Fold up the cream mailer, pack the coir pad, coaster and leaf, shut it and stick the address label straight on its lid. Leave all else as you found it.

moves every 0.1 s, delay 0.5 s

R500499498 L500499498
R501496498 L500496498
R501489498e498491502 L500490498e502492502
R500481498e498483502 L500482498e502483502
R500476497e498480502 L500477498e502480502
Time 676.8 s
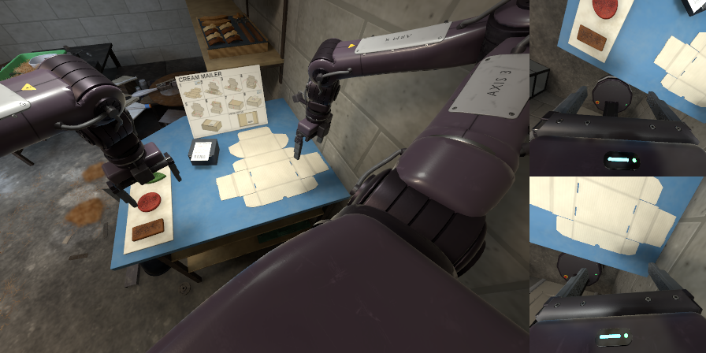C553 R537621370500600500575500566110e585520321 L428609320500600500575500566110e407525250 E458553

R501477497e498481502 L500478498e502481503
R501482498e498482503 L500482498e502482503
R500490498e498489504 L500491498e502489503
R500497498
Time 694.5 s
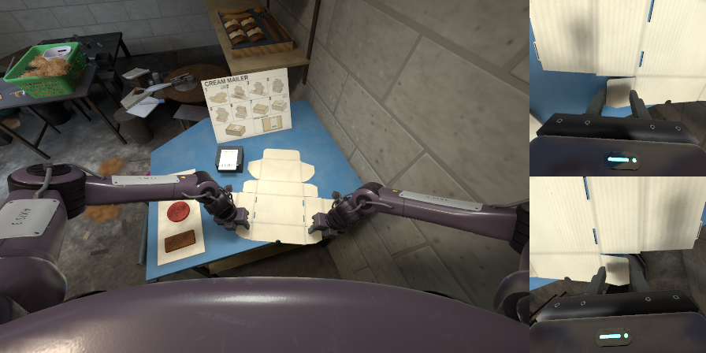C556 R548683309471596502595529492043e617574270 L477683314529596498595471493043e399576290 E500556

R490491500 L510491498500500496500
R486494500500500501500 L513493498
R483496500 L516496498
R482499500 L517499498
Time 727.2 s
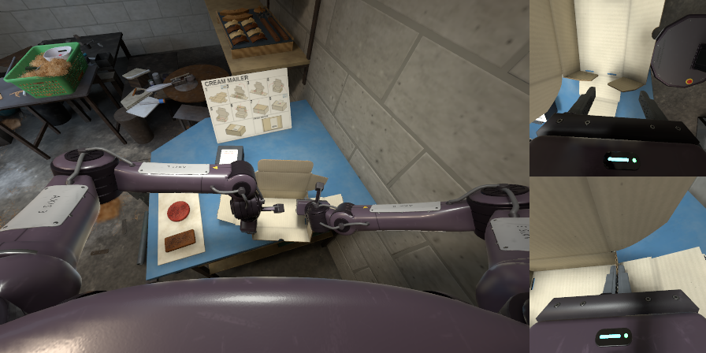C556 R542678341504575566600500494002e606579282 L488664315501598521494521402079e416576301 E500556

L499523500
L499517501
L500507503
L500498507
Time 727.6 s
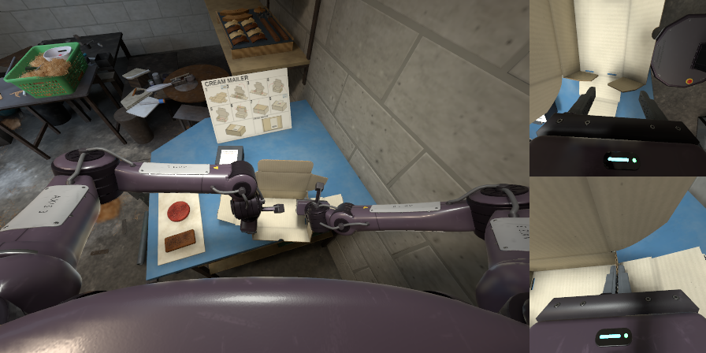C556 R542678341504575566600500494002e606579282 L488665315501598521495521402079e416576300 E500556

L500494513
L501495516
L501497516
L501498515
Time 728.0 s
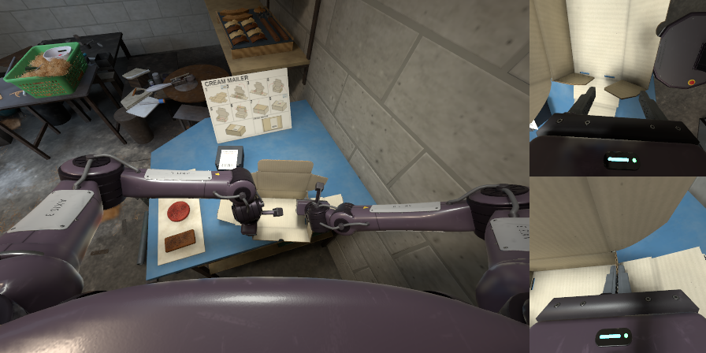C556 R542678341504575566600500494002e606579282 L488672315501598520495520402080e417579299 E500556

L501498515
L500500515
L499503516499499500500
L499506516496499500500
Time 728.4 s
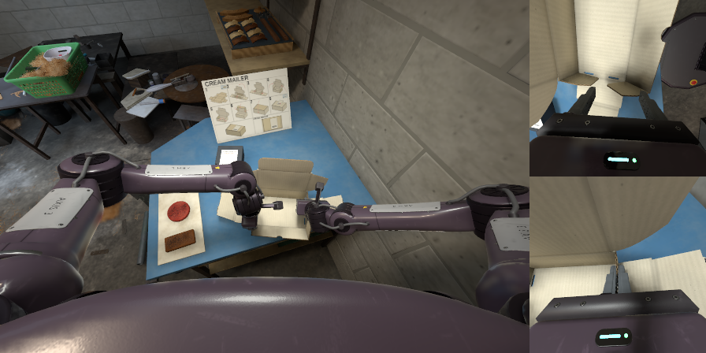C556 R543678341504575566600500494002e606579282 L488670322501598520495520402080e418577300 E500556

L499509516494500500500
L499512515493500501500
L498513512493500501500
L498514506493500501500
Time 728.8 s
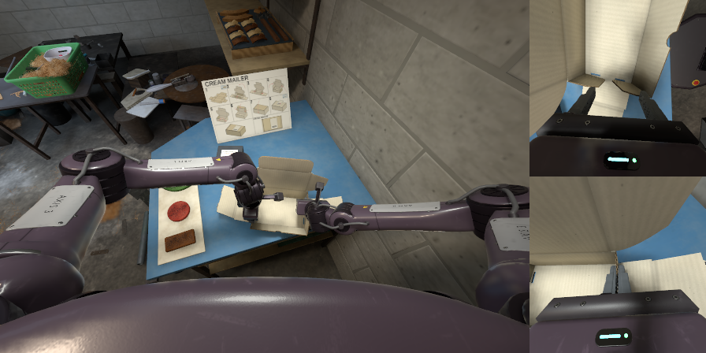C556 R543678341504575566600500494002e606579282 L489669328501598518495518402080e419576302 E500556

L497513500495500501500
L497511497
L497510496501500500500
hold
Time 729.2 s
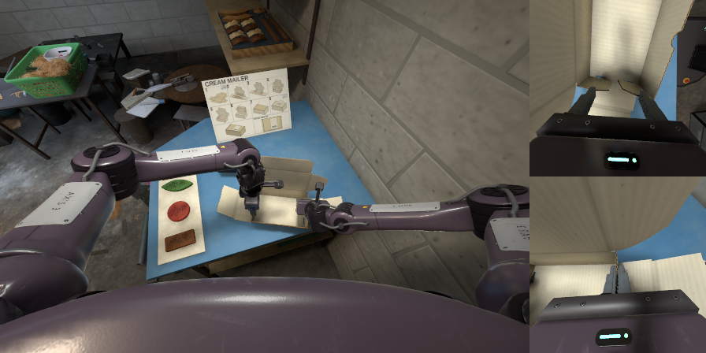C556 R542678341504575566600500494002e605579282 L489670335501600506495506400079e425576304 E500556

hold
L497510499502502501500
L498510502502504501500
L497509504502505501500
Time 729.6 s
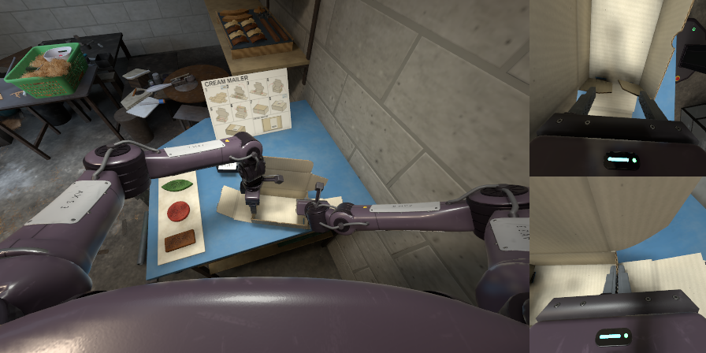C556 R542678341504575566600500494002e605579282 L489671335500600499495499400079e428576304 E500556

L497509503502505500500
L497508501502504500500
hold
hold
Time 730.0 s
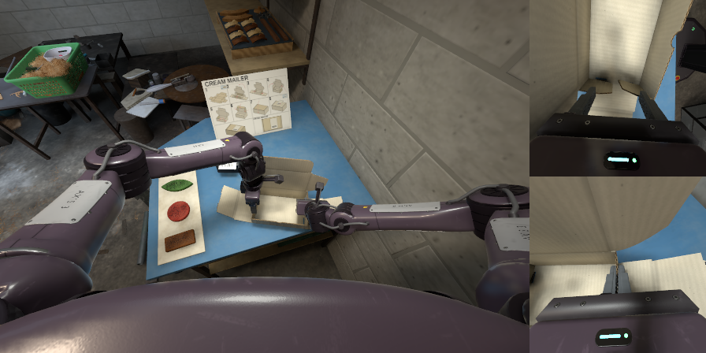C556 R542678341504575566600500494002e605579282 L490671336500600499494499400079e428576305 E500556

R500504497499499500540 L495507499502500500489
L493507499
hold
R500502495 L494507497501501501500
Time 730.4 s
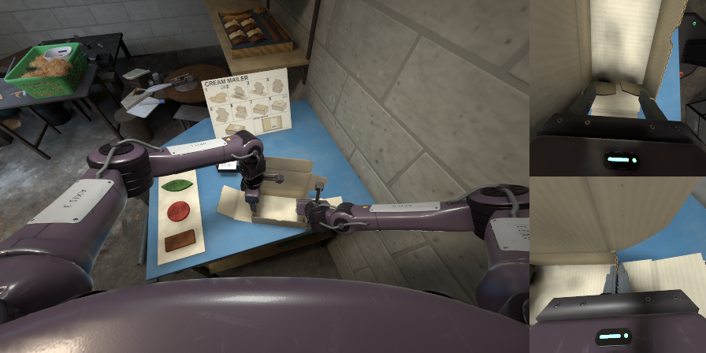C556 R542678341504575566600500494002e605579282 L490672338500600499488499401079e430576305 E500556

R501487484497500500500
R503470475495501501500
R507474479490501502500
R513485489485501503500e515499479 L497506495
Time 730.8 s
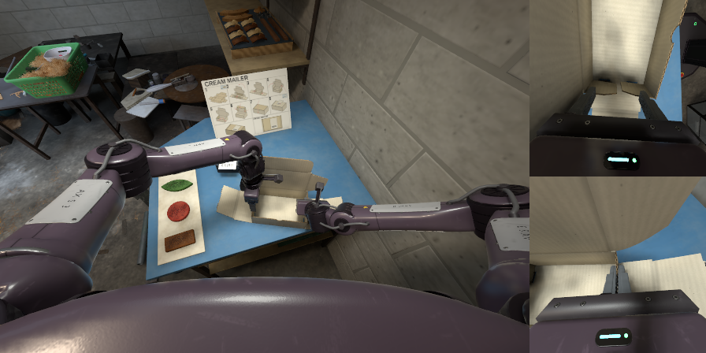C556 R542678340504575566600500495006e605579282 L489672338501600500488500401080e429575304 E500556

R518490495482502503500 Le503500501
R520491495480502503500
R531491494476502504500
R543493493473503505500
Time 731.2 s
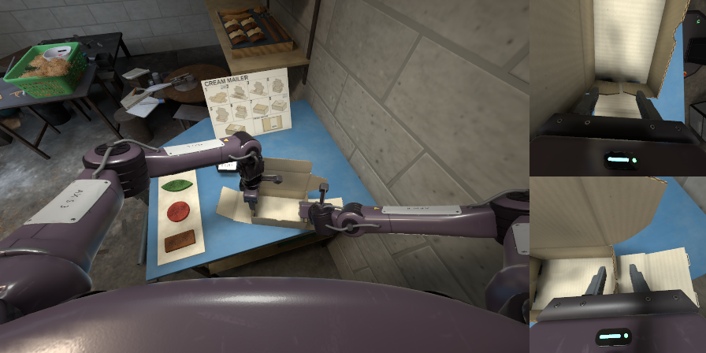C556 R544670332503580559600501494042e613575275 L489672338501600501488501401068e428575304 E500556

R551496492477502505500
R554500491484500504500
R554502490488499504500
R551503491490500504500
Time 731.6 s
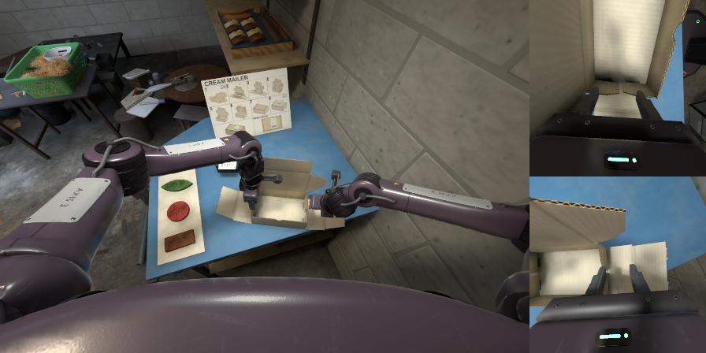C556 R554666330498594533599505491042e616572271 L489672338501600501488501401068e428574305 E500556

R537515493494500504500
R519529496498500504500e497506503
R502533499500500504500
R489527501501500504500
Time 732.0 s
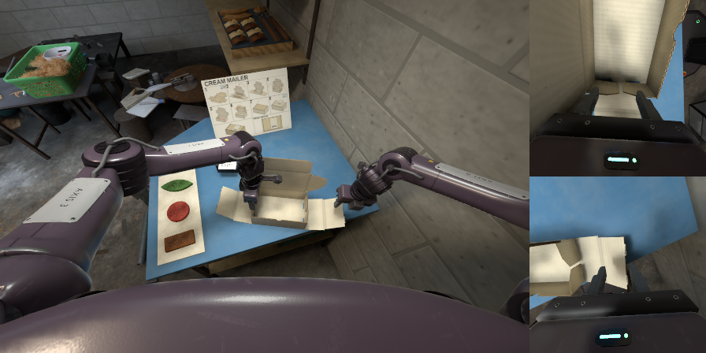C556 R574665327493599509599508488042e620568267 L488672338500600501488501401068e428574304 E500556

R477517501501500505500
R469505503501500506500
R468492503501500507500
R468482504502500509500
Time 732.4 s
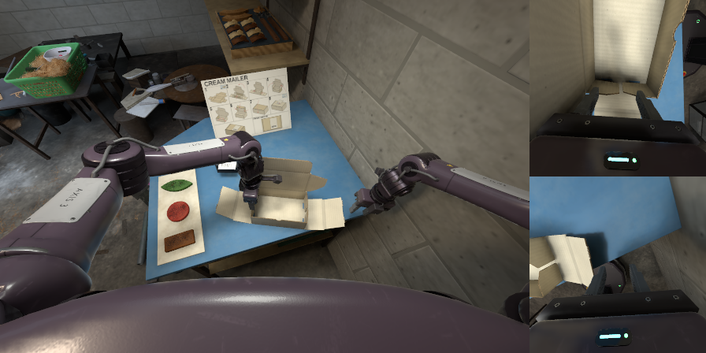C556 R587676325485599502598515488042e620568265 L488672338500600501488501401068e428574305 E500556

R468480504502500510500
R467482503501500510500
R467485503501500509500
R465488503501500508500
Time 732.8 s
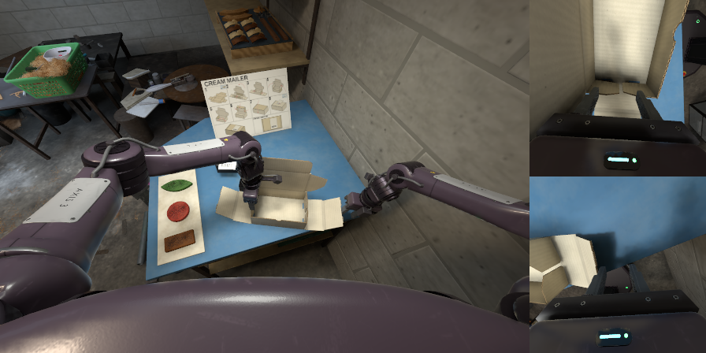C556 R578680326478597502597523488041e618572267 L488672338500600501488501401068e428574305 E500556

R468490503501500506500e496502507
R470491503501500504500
R473495503500500503500
R475498503500500504500
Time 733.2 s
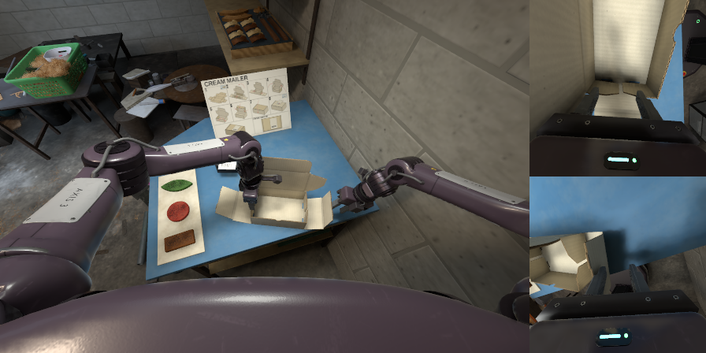C556 R563672328462592505592538489042e619571266 L488672338500600501488501401068e428574305 E500556

R477502503501500504500
R478505502501500504500
R481509502
R485511501500501498500
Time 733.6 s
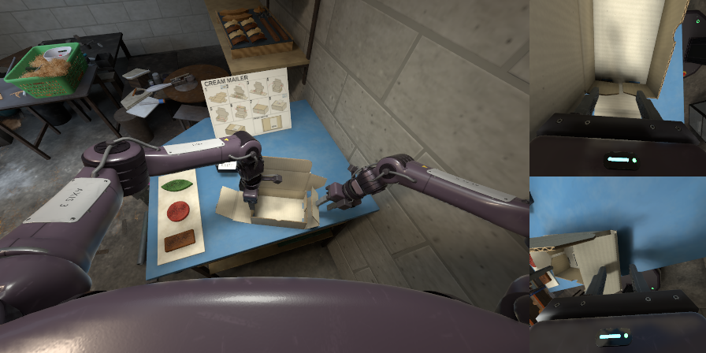C556 R551668330456589505589545489042e617573269 L488672338500600501488501401068e428574305 E500556

R489513501499501491500
R493514500499500484500
R496512503504502478500
R499511506511504475500e482504519
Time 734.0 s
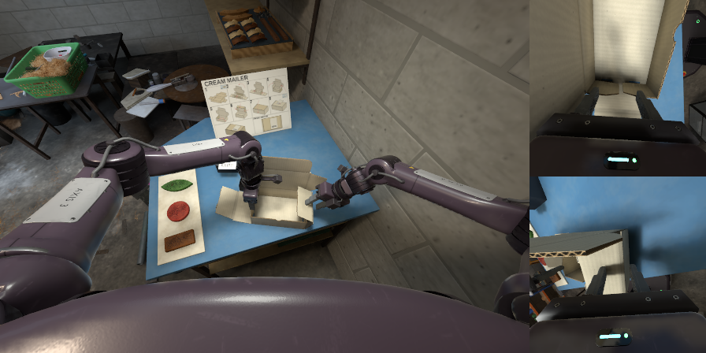C556 R542670331450587506586550490042e614576271 L488672338500600501488501401068e428574305 E500556

R501512508516504476500
R502512510518503480500
R502510512519503485500
R502509512520502488500
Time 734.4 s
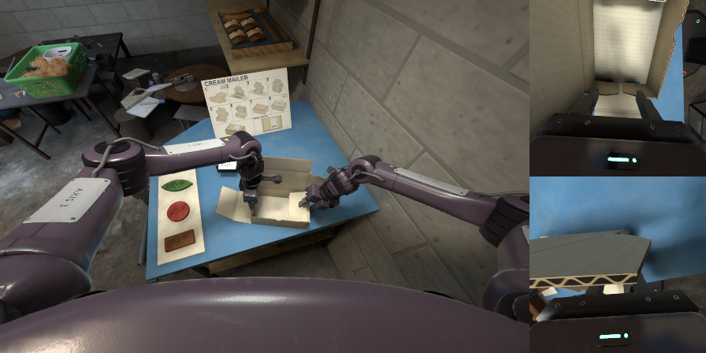C556 R539675332469595508594531489042e608579278 L488672338500600501488501401068e428574305 E500556

R502509511520501491500
R501507510520500495500e496499504
R502504506513500498500
R502501502505500499500
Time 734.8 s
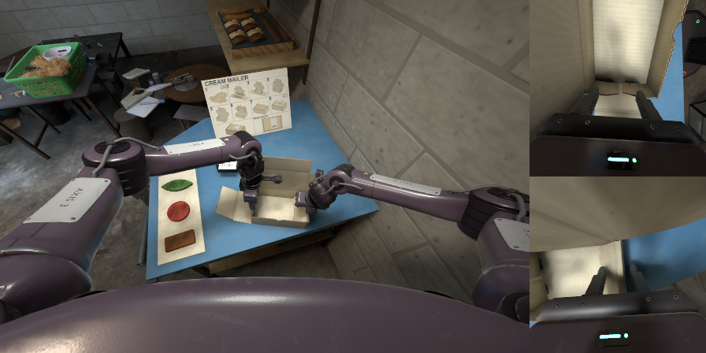C556 R539680336499594533599506488042e603583282 L489672338501600501488501401068e429574305 E500556

hold
hold
R499500499500499500460
R499501499500499500460
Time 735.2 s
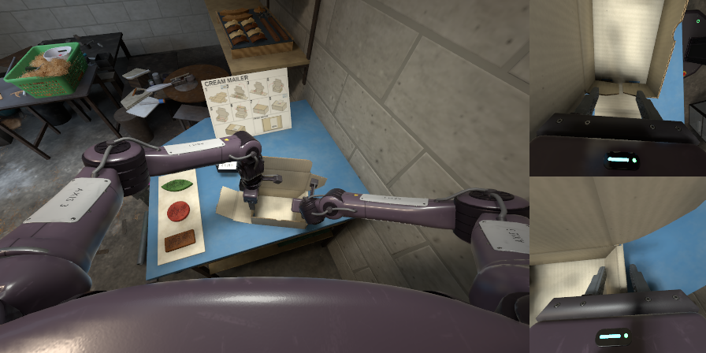C556 R540683340507583555599500488042e602584282 L489672338500600501488501401068e428574305 E500556

R501501499500499500460
R503501499
R505501499500500499471
R505502499
R499500500500500500500 L500501501500500500500
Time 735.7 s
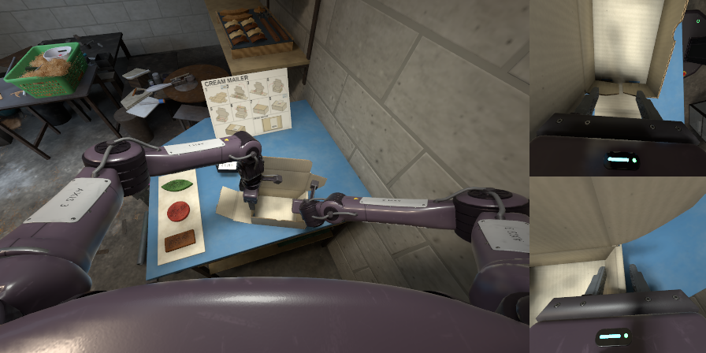C556 R540683340507582557599500488042e602583282 L489672338500600501488501401068e428574305 E500556

R496500500 L500501500
hold
hold
hold
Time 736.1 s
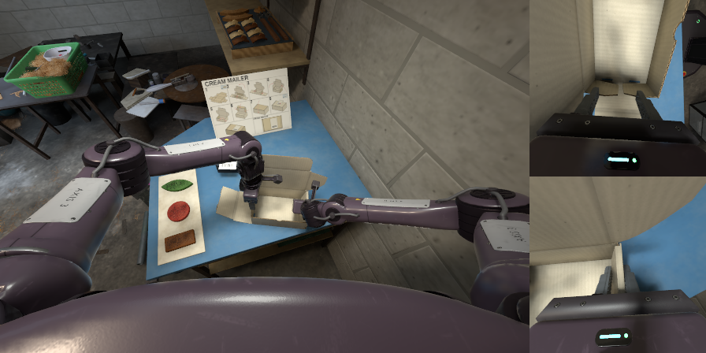C556 R541683340506582557599501489010e603582282 L489671338500600501488501401067e428574305 E500556

R497501500500499501507 L498504498
R497502500499499500500 L498506497
R497504500 L498507497
R497506500 L498508497
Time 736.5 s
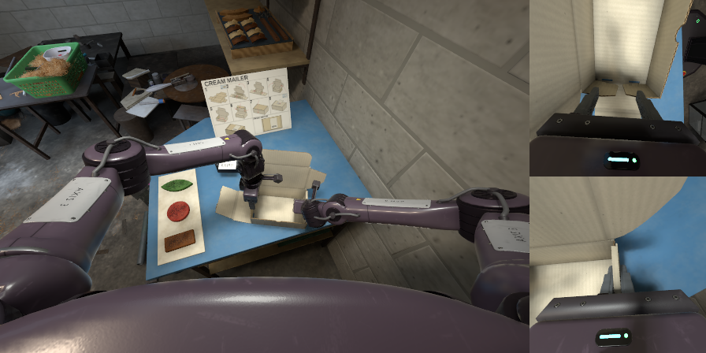C556 R541683340506582557599500489009e603582282 L489671338500600501488501401068e429574305 E500556

R497509500
R497511500499500501507
R497512500
R497512499500499501507
hold
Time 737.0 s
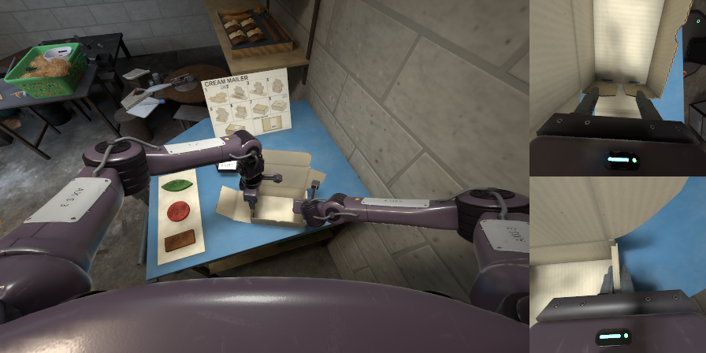C556 R541683341506582557599500489009e602583283 L488672339500600501488501401068e429574305 E500556

hold
hold
L498508497500500499489
L497508496
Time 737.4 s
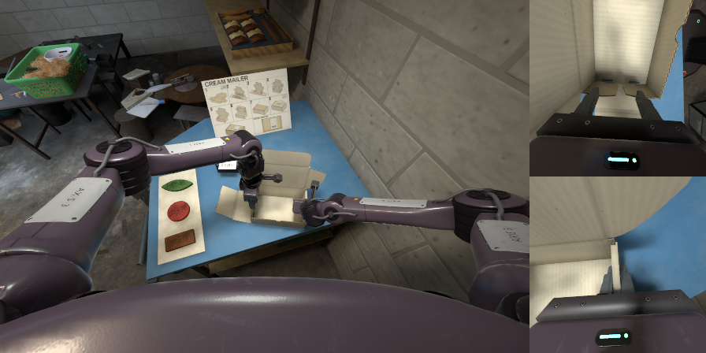C556 R541685341506582556599500489010e601584283 L489672339500600501488501401067e429574306 E500556

L497508496500500500500
hold
hold
hold
R497509500
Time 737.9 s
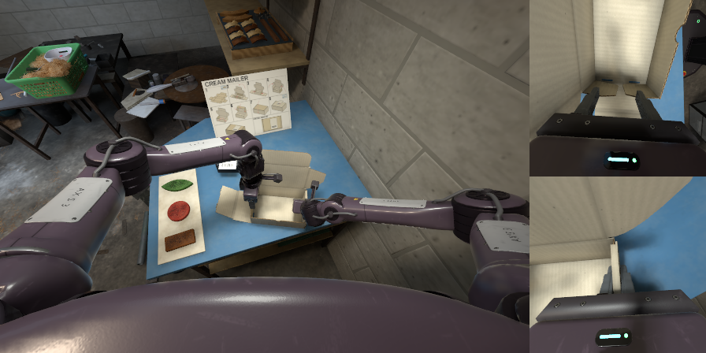C556 R541685341506582556599500489009e601584283 L489672340501600501488501401067e428575306 E500556

hold
hold
hold
R497509500502500500490 L497504497500500500486
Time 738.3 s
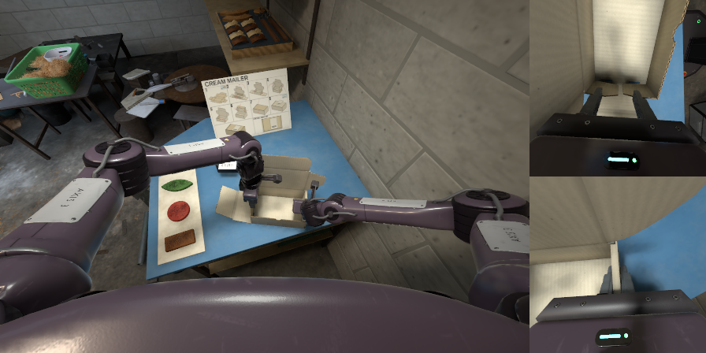C556 R541685341506583556599500489009e601584283 L488672339501600501488501401055e428575306 E500556

L497501497
L497498497
L496493497499499500500
R498508500502500501500 L488483497499490499500
R498507500 L477479495499478499500
R497506500 L466485496499467498500e465492491
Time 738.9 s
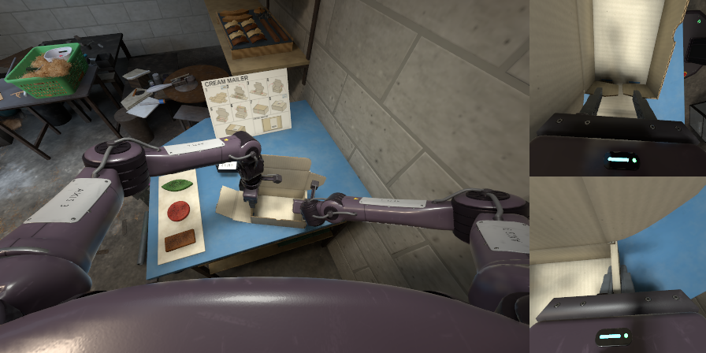C556 R540685341506583556599500489009e601584283 L488672339501600502488502401055e428575305 E500556

R498505500 L459494497498459497500e463492488
L456499500497455497500e464498484
L455501502497454497500e466503480
L454504505497454497500e471504480
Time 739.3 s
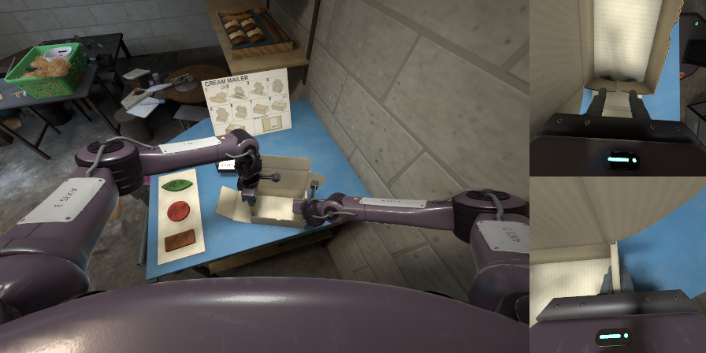C556 R540685341506583556599500489009e601584283 L484667337501600501499501400041e421573304 E500556

L453506509497455498500
L452508511496455498500
L454510510496458497500
L467521506497474496500
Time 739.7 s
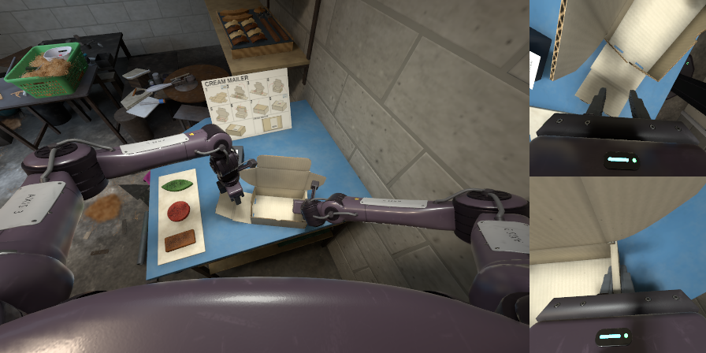C556 R541685340506583556599500490009e602583282 L467664337505600500558497419041e405571296 E500556

L483531503499491496500
L499533500500500496500
L511527498500501496500
L524516497500500495500
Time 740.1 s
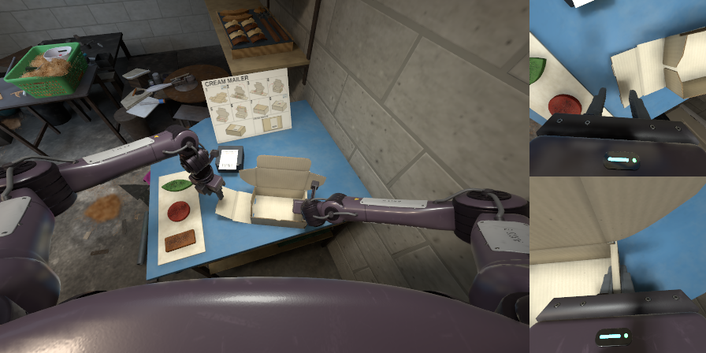C556 R541685340505583555599500490009e602584282 L447667341509600499596491474041e395573288 E500556

L532504496500500493500
L533488496500500492500
L533477495499501491500
L533478495499501490500
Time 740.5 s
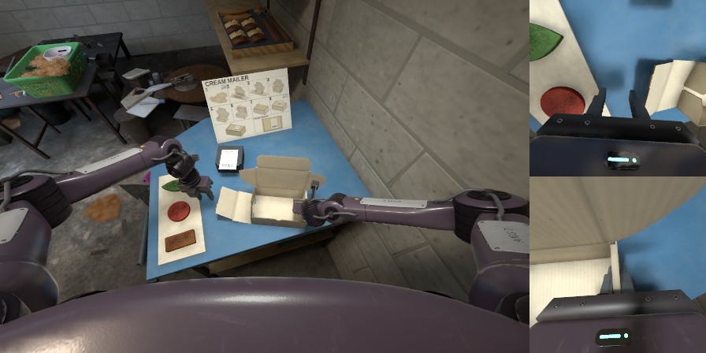C556 R541685340505583555599500490009e602584282 L441680342516599498598484489041e397579286 E500556

L533483495499500490500
L534486495499500490500
L533488495499501492500
L530490496499501495500
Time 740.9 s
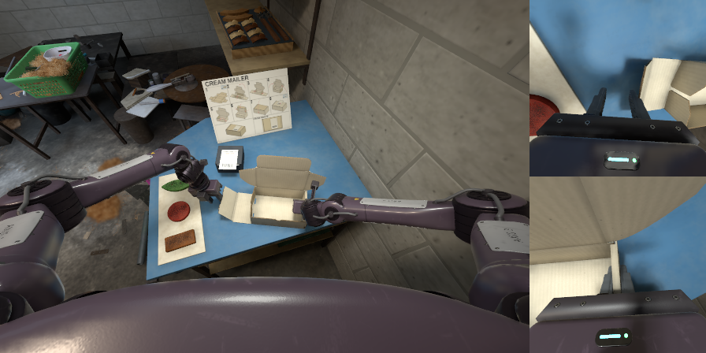C556 R541686340505583555599500490009e602584282 L454679341526597498596474490041e398581286 E500556

L528492496499500497500
L526496496500500497500
L525499496500500496500
L523502496499500495500e510504505
